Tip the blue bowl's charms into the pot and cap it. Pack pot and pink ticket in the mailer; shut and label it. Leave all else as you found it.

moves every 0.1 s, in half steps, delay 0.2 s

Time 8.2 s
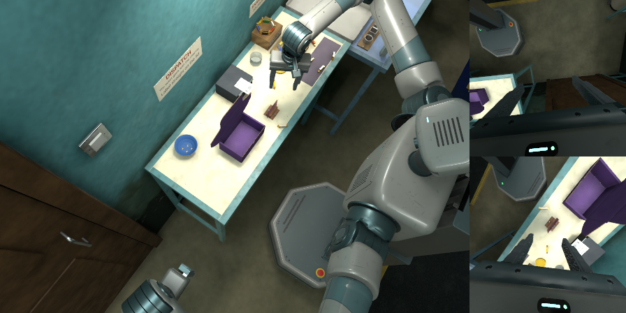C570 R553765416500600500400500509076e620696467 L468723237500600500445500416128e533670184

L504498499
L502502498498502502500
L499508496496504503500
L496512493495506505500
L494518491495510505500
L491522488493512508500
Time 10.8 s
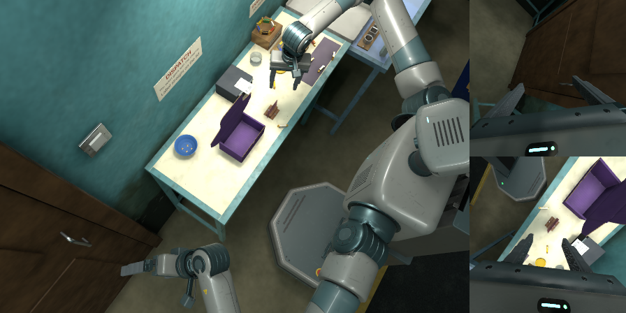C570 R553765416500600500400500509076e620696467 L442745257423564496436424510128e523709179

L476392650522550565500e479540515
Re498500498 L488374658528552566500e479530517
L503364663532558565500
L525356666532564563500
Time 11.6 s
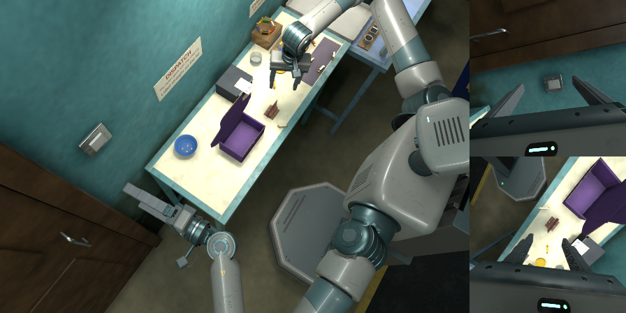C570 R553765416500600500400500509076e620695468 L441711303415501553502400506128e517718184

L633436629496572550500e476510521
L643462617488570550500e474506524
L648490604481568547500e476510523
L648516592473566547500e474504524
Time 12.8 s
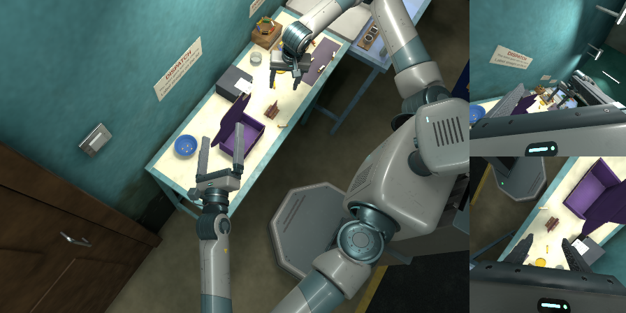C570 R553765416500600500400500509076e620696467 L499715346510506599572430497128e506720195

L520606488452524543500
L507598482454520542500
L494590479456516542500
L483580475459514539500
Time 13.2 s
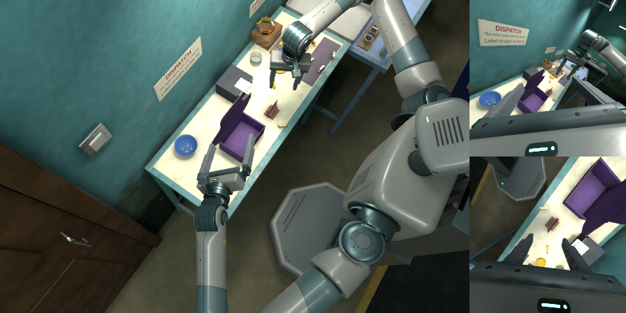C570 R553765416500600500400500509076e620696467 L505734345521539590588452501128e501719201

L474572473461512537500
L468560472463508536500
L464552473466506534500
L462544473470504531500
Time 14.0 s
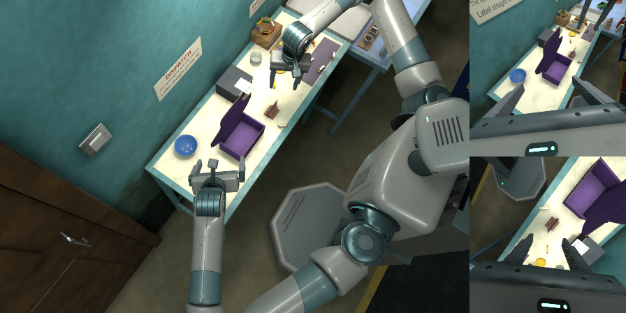C570 R553765416500600500400500509076e620696468 L495753337508574567599487503128e496717208

L476512485485500515500
L481508488488500513500
L488504490
hold
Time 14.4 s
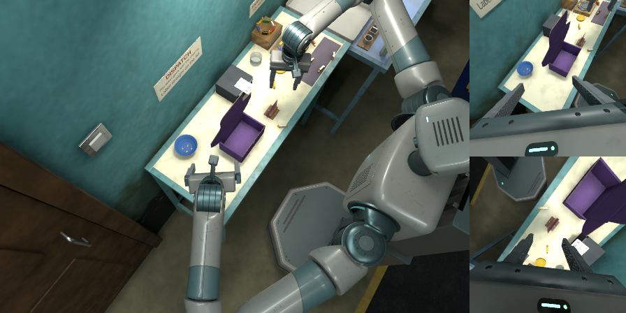C570 R553765416500600500400500509076e620696468 L490756334500580559600497504128e494715210

L500500498498500502500
L502498500
hold
hold
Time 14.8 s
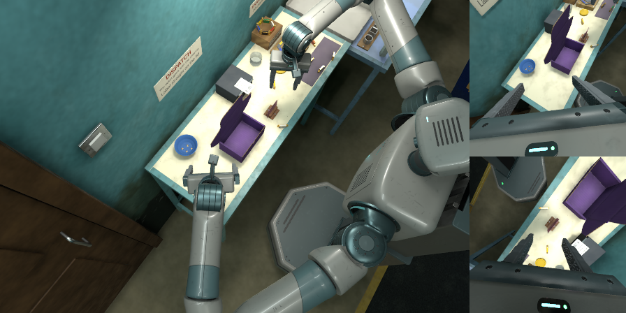C570 R553765416500600500400500509076e620696468 L489757333498582557600500504128e494715211

hold
hold
L504496499
L506496499
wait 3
R495508524502500500500 L485514515506500501500
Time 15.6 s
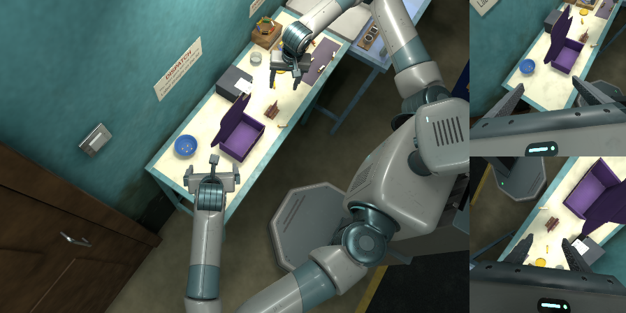C570 R553765416500600500400500509076e620696468 L489756333498582557600500504128e494715211

R484518550504500499500 L464530532515500501485
R473530585506500499500 L440552554525500501500
R464538610508500500500 L423564569531500502500
R459542625510500500500 L414574577535500503500
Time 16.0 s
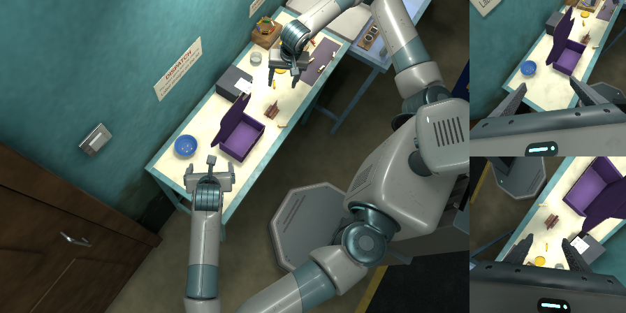C570 R551767422500600502400500509076e621697468 L485760337498578562600500504113e494718211

R458542629512500499500e501524504 L413578584537498502500
R458544629512500499500e494520501 L418580587537498502500
R458544629512500499500e487520499 L425582589537498502500
R458548629513500501500e483522497 L436586593538498504500
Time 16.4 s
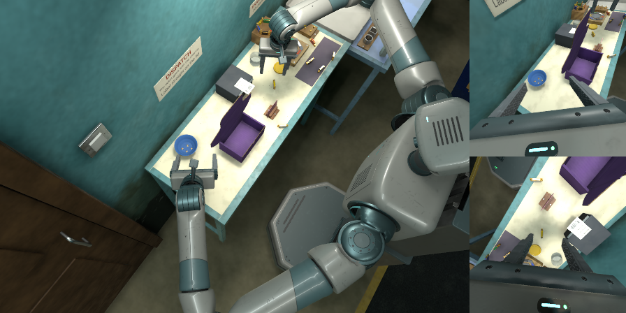C570 R544774442501600507400501509076e622702469 L471773351498565576600499504113e492728216

R460554629512500499500 L446586593538498504500
R461560625513500501500 L462578580531498504500
R465566616513500501500 L476562560525498503500
R474566591510500500500 L489540535
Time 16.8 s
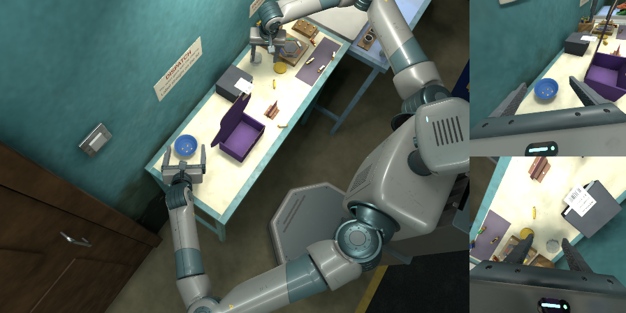C570 R537782460502599512400501509076e620704469 L462785364497550586600499503113e490739223

R481556565 L495518517509498502500
R491538537
hold
R499506504502500502500
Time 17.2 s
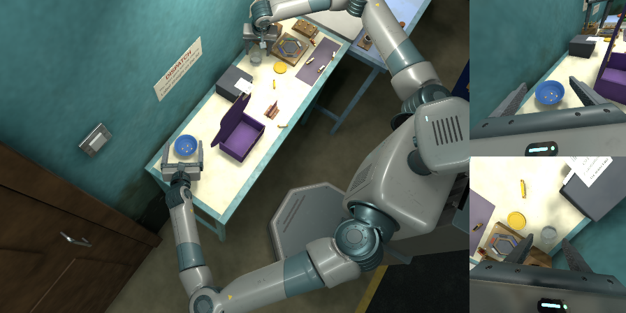C570 R533792475502599516400501509076e616710468 L460792370496543590600500504113e491749229

R500500500
hold
hold
hold
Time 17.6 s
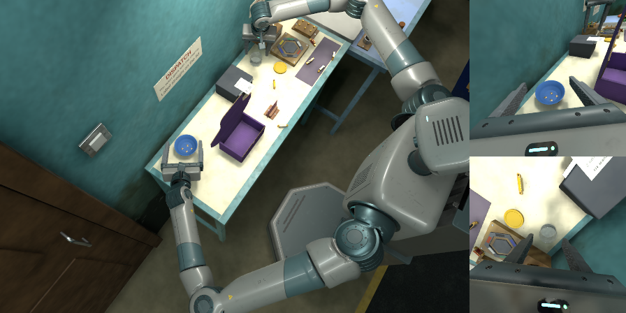C570 R533794476502599517400500509076e615711468 L460792370496542590600500504113e491749230

hold
R502498498
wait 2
R502520500 L504518511
R502544502500498502500 L505540522
R503562505 L504556530
R501564506 L502556530
R503552504 L503548524
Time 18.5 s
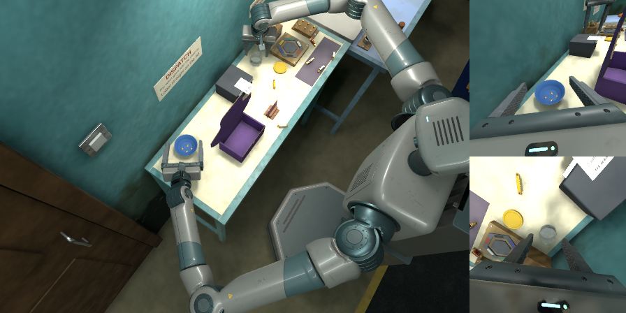C570 R532798476501598517400500509076e615714468 L460795372496542591600500504113e491752233

R502538502 L503536516
R502522500 L504522509
R502510500
hold
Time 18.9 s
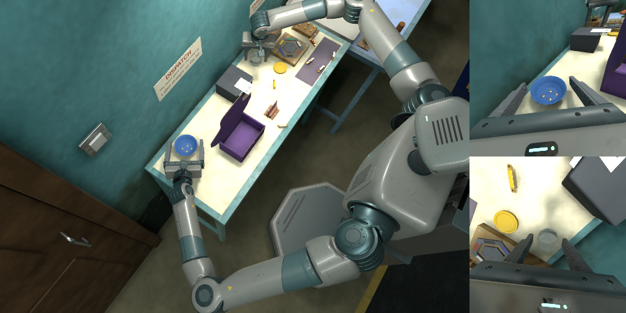C570 R532806477501598517400500508076e615718467 L460803376496542591600500504113e492757237

hold
R502498500500500500470 L502498500500500500471
hold
hold
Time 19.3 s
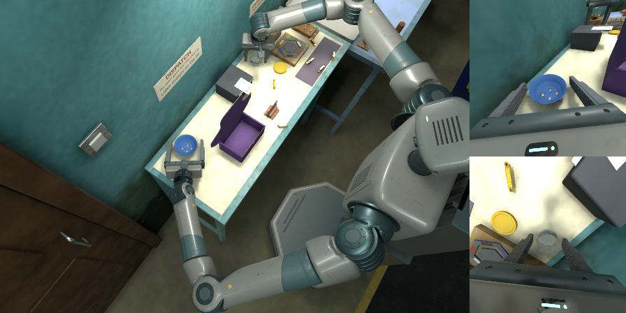C570 R532807477501598517400499508076e615719467 L460804376496542590600500504113e492758237

hold
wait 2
R503476495
R508452488
R513426465500498498500
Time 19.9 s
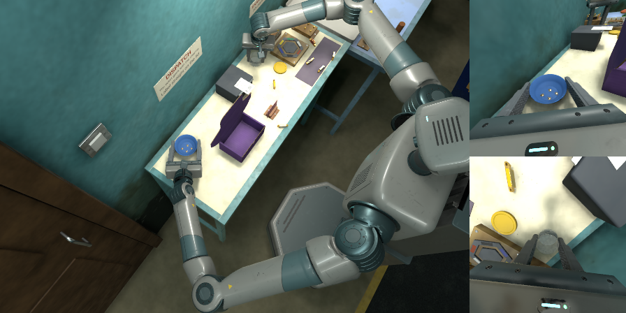C570 R532807477501598517400500508053e615719467 L460804376496542591600500504091e492758237

R521414434500496498500
R527416404e509454502
R529424386500494500500e506456501
R528436371500494498500e493458495
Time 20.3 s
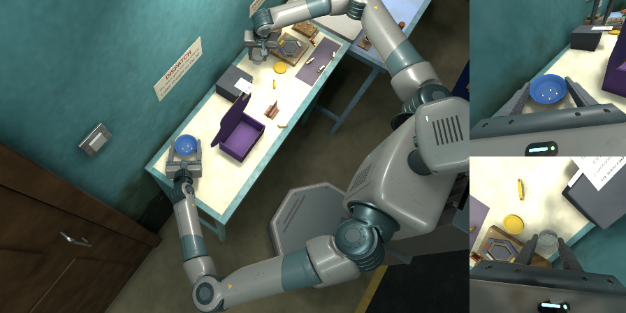C570 R534796471501598517400500507053e617714468 L460804376496542591600500504091e492758237

R525446364500494498500 Le497498505
R519452359500494498500
R517458357500494498500
R512464354498494498500
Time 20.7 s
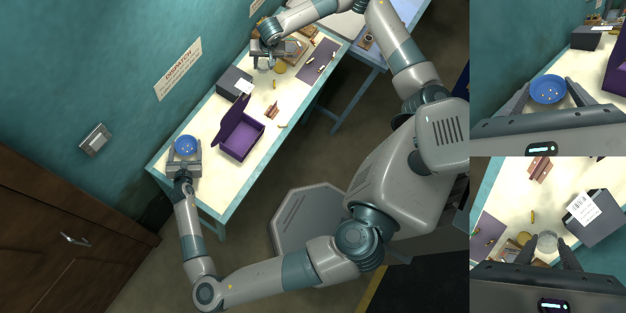C570 R538785448500598518400500504053e616705468 L460804376496542591600500504091e492757237

R508470353498494498500
R500474353498494500500
R496478354500492500500
R492482353500492500500e405480446
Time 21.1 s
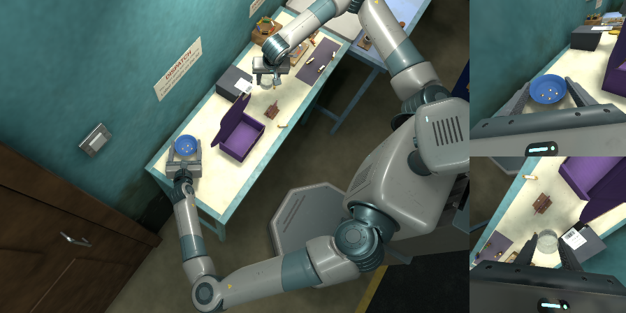C570 R540780428500598518400500501053e610703465 L460804376496542591600500504091e492757237

R486484354
R479490353498494500500
R475494354498494500500
R470500355498492500500
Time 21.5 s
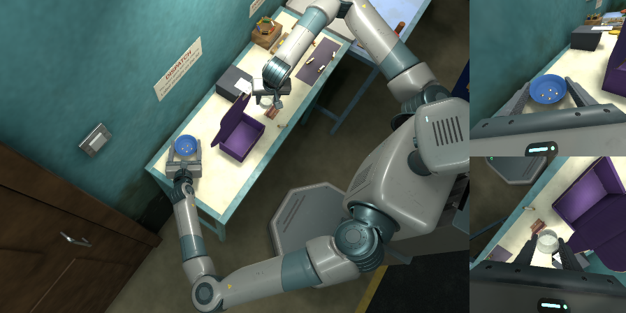C570 R537778401500598518400500496053e591699454 L460804376496542591600500504091e492757237

R464504358
R456508360498492500500
R451514363e404510391
R443520367498492500500
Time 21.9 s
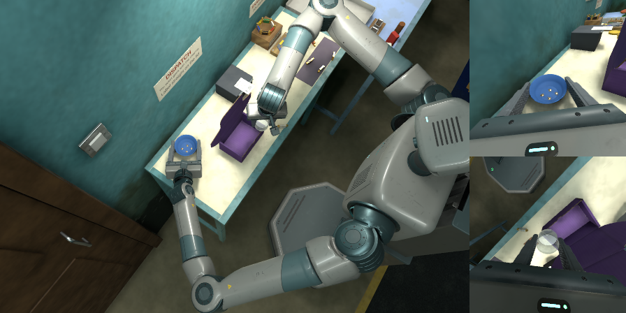C570 R532778381499598518400501493053e577699443 L460804376496542591600500504091e492757237

R440526372
R433536377498492502500
R430544382
R426556391500492502500
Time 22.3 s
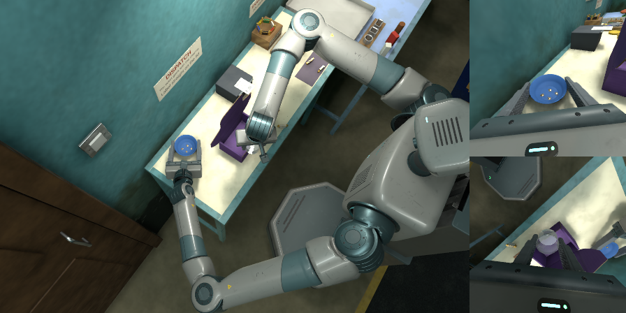C570 R521782357499598518401501489053e559702420 L460804376496542591600500504091e492757237

R426568401
R432582418500492502500
R444590438
R464580463498494502500
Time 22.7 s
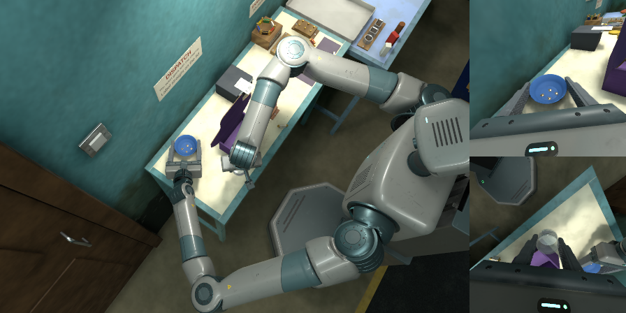C570 R509793340499598518401502486053e550711401 L460804376496542591600500504091e492757237

R480564482
R491546494
R498534500
R502520502
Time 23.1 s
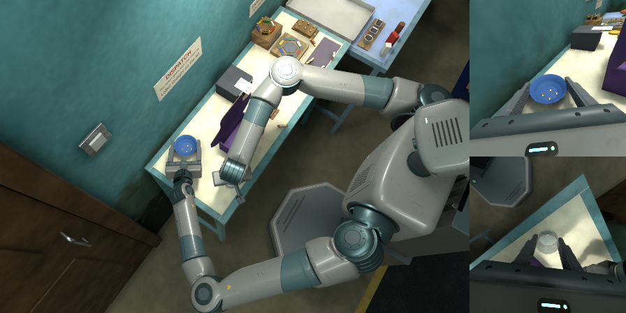C570 R504804335498598518401501483053e548718394 L460804376496542591600500504091e491757237

R502510500500500502524
R502502500
hold
hold
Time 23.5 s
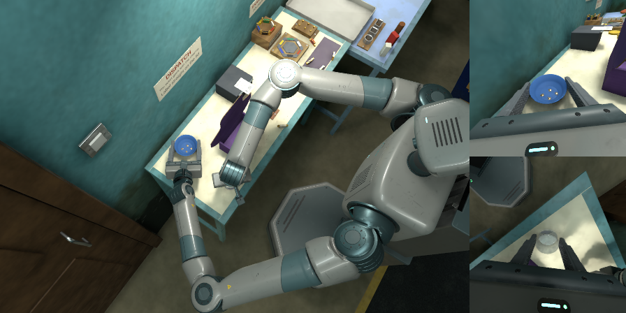C570 R504807335497598518401500483077e548720394 L460804376496542591600500504091e492757237

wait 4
R503498504
hold
hold
hold
R504470501
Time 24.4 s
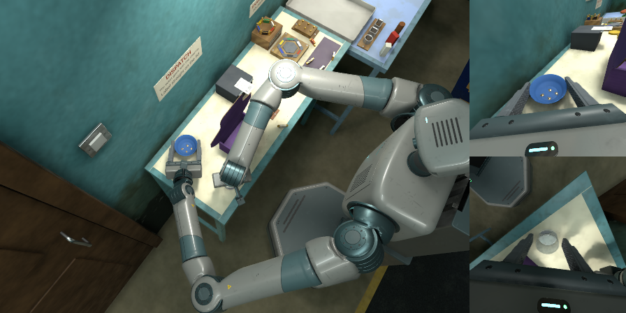C570 R504807335497598518401500483077e548720394 L460804376496542591600500504091e492757237

R508442507
R523420530
R541416561
R560424592
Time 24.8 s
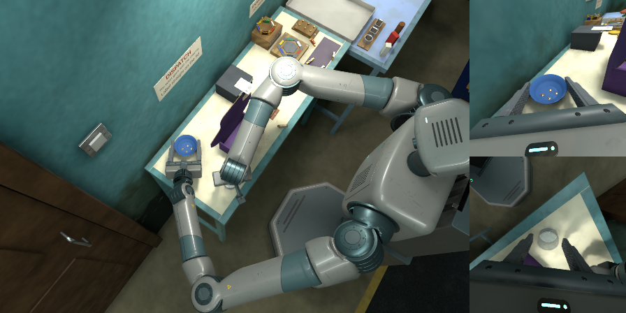C570 R504802336497598518401500483077e548718395 L460804376496542591600500504091e492757237

R570434610498504498508
R574448619498510498500
R575456623496518499500
R574464628494524499500
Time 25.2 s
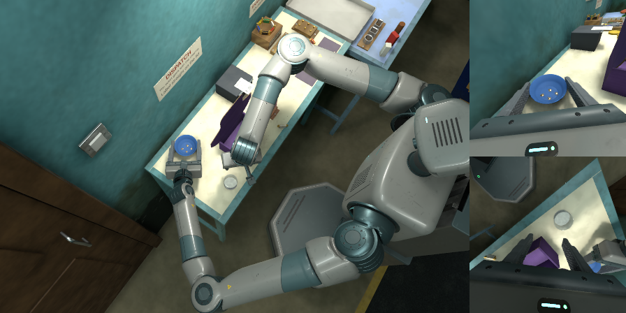C570 R514790352497599517401499485085e556708415 L460804376496542591600500504091e492757237

R572470630494530499500
R571476632494532499500
R569480633494532501500e606488617
R567484633494532501500
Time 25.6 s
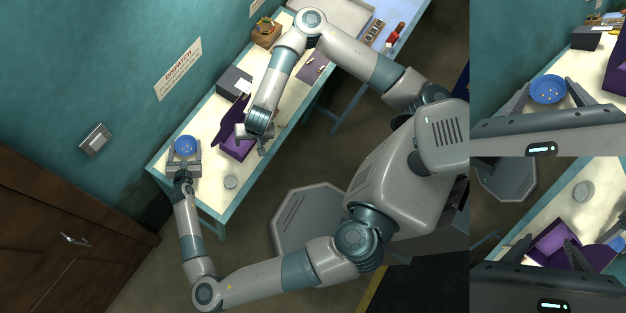C570 R525785373499599513400499499085e570705435 L460804376496542591600500504091e492757237

R565488634492532502500
R563492634492532500500
R561496636492532500500
R559502637494532501500
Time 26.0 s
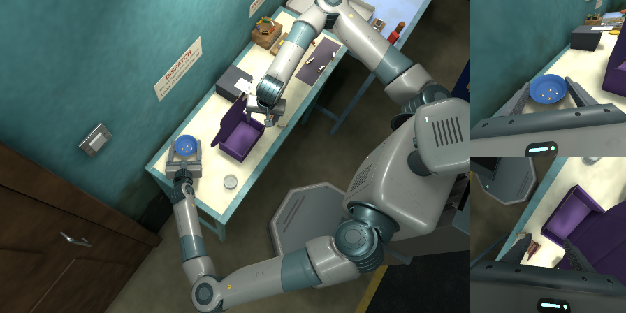C570 R534783392499599510401498515085e584704449 L460804376496542591600500504091e492757237

R557506637494532501500e631508569 L502494500
R555510638494530501500 L504474499
R552512638492532502500 L507452492498502500500
R550516639492530502500 L517438464491508504500
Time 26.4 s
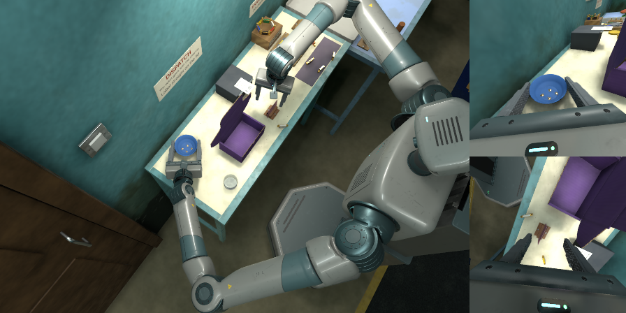C570 R543783414500600506405498532085e605706463 L460804376496542591600500504091e492757237

R548522639494530501500 L533440432479518508500
R546526640496526501500 L552450407472526512500
R543530638496522501500e586520519 L570462393466532513500e503454456
R539536637e572518513 L583472391464534514500e507428437
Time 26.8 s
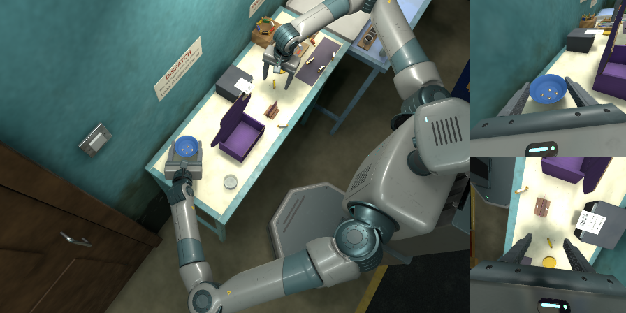C570 R551786436500600501412500548085e626708471 L462796370499548588600503499091e490750232

R536542631 L588480396464534514500
R530544612 L581486409468528513500
R522540585 L567494431473522510500
R513526550 L544498456483514506500
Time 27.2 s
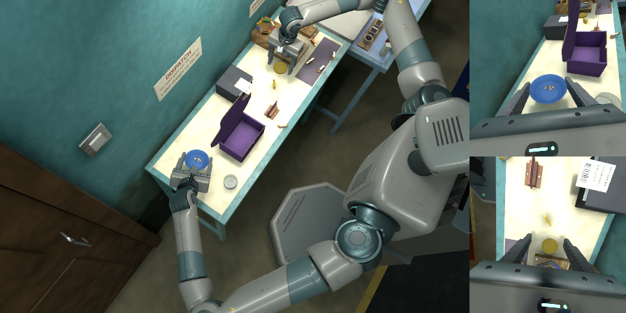C570 R557792458500600499416501554085e639712473 L475791353509564576598509481091e491739221

hold
R504504507
hold
hold
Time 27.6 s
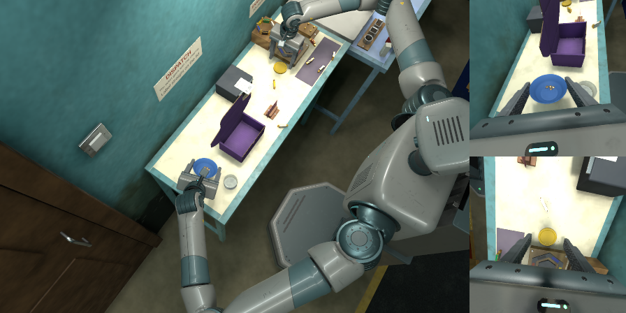C570 R559797467500600499416500554085e643714474 L481791346512571569596510472091e492734217

hold
hold
hold
R499498496
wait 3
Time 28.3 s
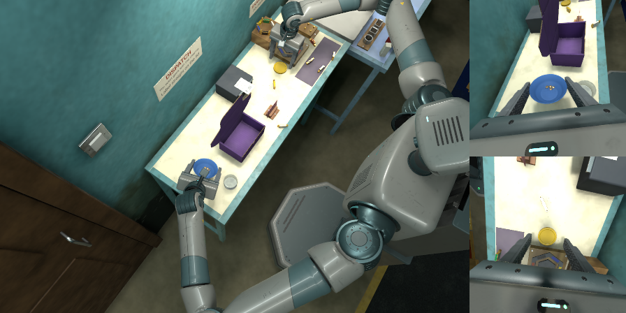C570 R559797467500600499416500554085e643714474 L482791346513571569595510472091e492734217

hold
R504522501 L519490482496504501500
R507544505502500500500 L537484462493508504500
R508558507 L556486437483516508500
R509556506 L569496420474524512500
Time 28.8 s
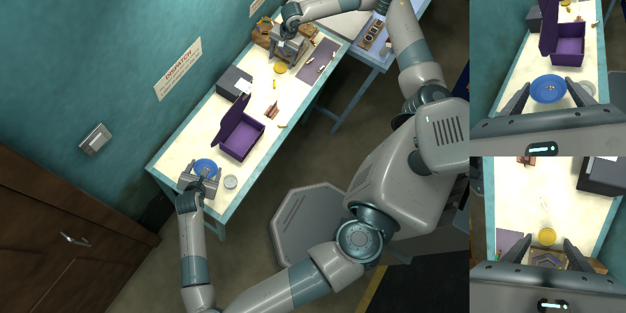C570 R559797467500600499416500554085e643715474 L482791346513572569595510472091e492733217

R507546505 L569510412466528513500
R505534503 L562520414462528514500
R502520502 L544520438459522519500e484478520
R502510500500500500462 L527512464458512523500
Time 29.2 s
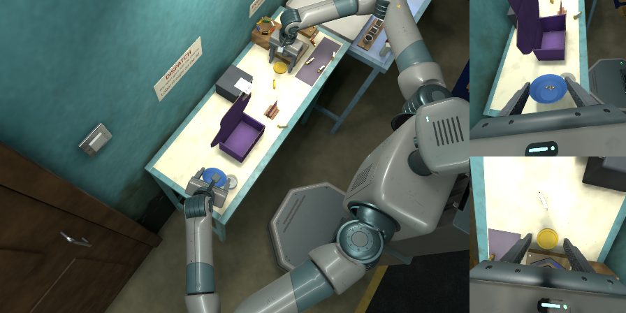C570 R560807468500600500416500554085e642719473 L493790333516581556590511458091e495729211

R502502500 L516504488459506529500
L508498500459502531500
L507496505459500531500
L505494505459500531500
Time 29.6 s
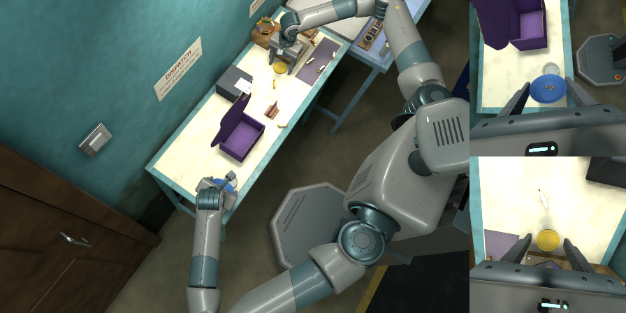C570 R560809468500600500416500554085e642720473 L497792327510592538586511450091e491726216

L505494505460500533500
L506494507460500533500
L508496507460500533500
L508496509459500531500
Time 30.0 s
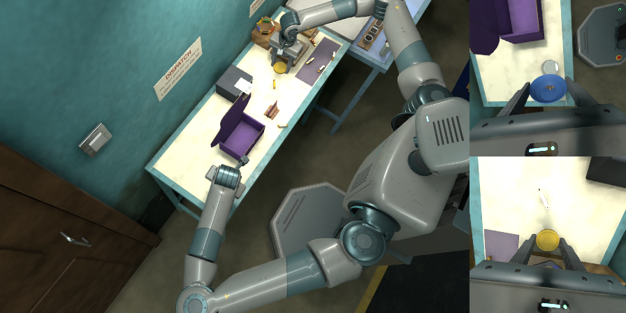C570 R560809468500600500416500554062e642720473 L498792328491599514583515446091e482724239

L508496509459500531500e480472649
L508496509459500531500e487452654
Re494496499 L508496509461500531500e496442656
Re492494500 L509496506463500530500e507440650
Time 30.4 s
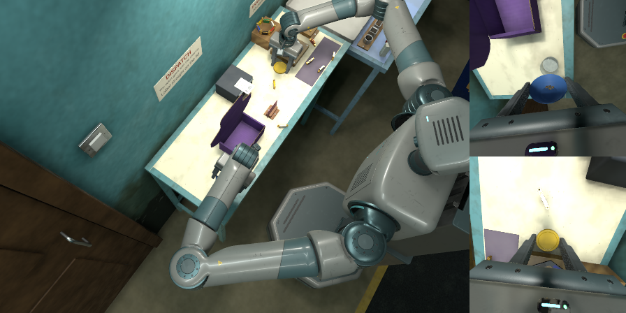C570 R560809468500600500416500554062e642720473 L499792329476597494581516443091e479722256

L508496507465500528500e515442642
L508498507467500525500e522446634
L508496507468500525500e529450629
L508496507470500523500e536456623
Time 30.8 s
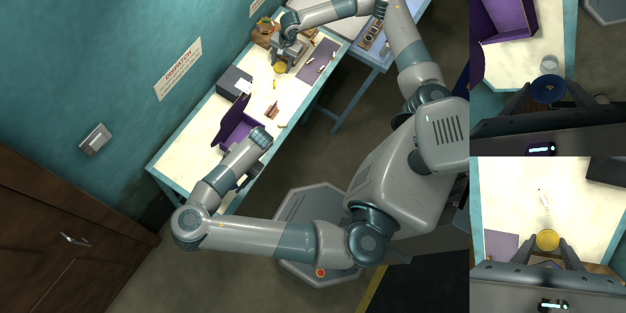C570 R560809468500600500416500554062e642719473 L500792331461588474578517439091e479713281

L509496506470500523500e545458625
L510496508470500523500e551462624
L510498508470500525500e559466627
L510500508470500525500e564476621
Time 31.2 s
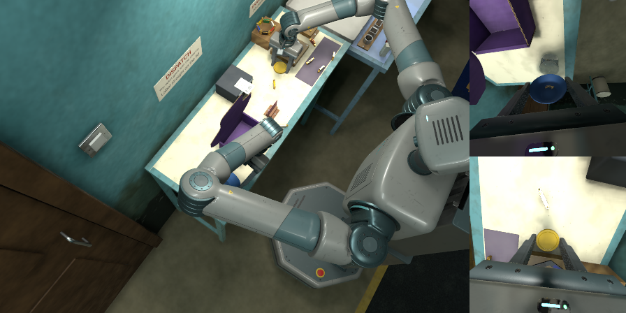C570 R560809468500600500416500554062e642719473 L502792332450576460575516436091e485705301

L508500509470500525500e567482615
L510500508470500523500e575486613
L510500510470500523500e578492608
L510500510472500522500e583502605
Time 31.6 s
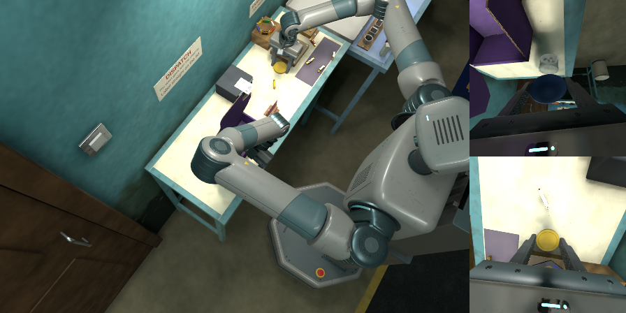C570 R560809468500600500416500554062e642719473 L503792334440561448573515434091e495700321

L508500509474500520500e569516584
L508500507479500517500
L505500503486500511500
hold
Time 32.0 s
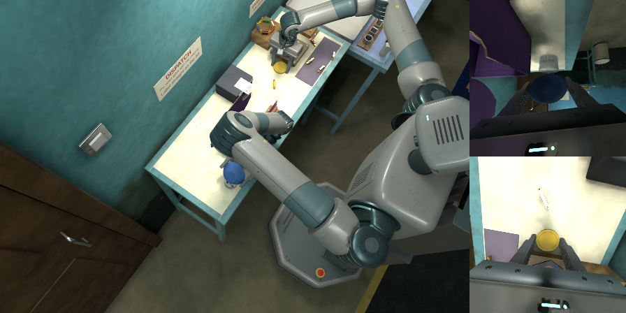C570 R560809468500600500416500554062e642719473 L504792336433541438571513431091e509701340

hold
hold
hold
hold
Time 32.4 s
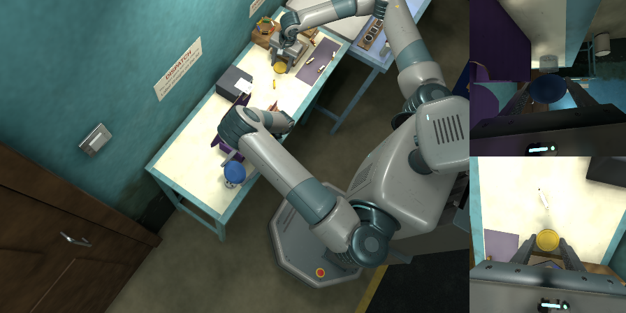C570 R560809468500600500416500554062e642719473 L505792337432536436571512431091e511702342

hold
L499500496
L499500494
hold
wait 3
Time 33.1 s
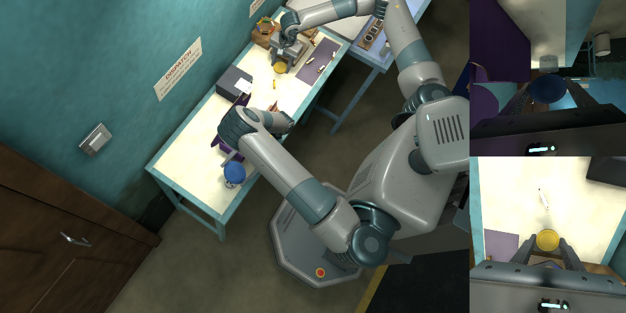C570 R560809468500600500416500554062e642719473 L505792336432536437571512431091e511703342

L499498494507500494500
L496496491516500488500
L493494487526500480500
L490492484533500475500
L490492482539500471500
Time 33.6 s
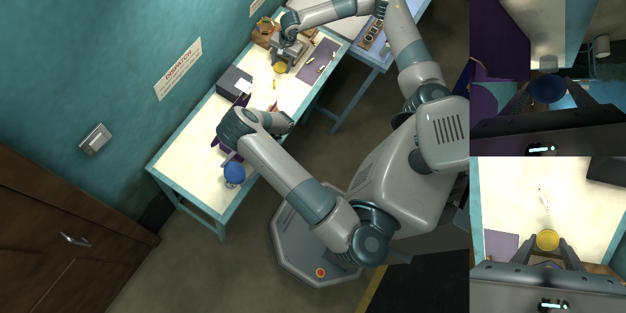C570 R560809468500600500416500554062e642719473 L504792336433541439571513431091e507699338

L488490484541500471500
L487486488543498471500
L485480495543496473500
L476472503544494476500
